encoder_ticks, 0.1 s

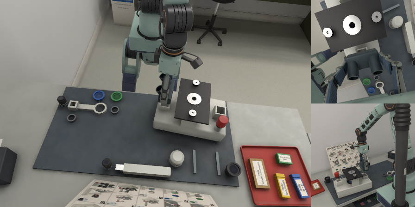R joints -3 8 11 121 -2 51 -68, 401 86 193, 1 0 -100, 99 -12 1, 95. Torso joints 358. Base. Camera 862 56 767, -56 -1 -83, -9 99 5
2016,2140,2172,3420,2028,2629,1273,95,358,0,0,2048

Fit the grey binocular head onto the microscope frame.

2014,2161,2174,3443,2023,2588,1269,84,358,0,0,2048
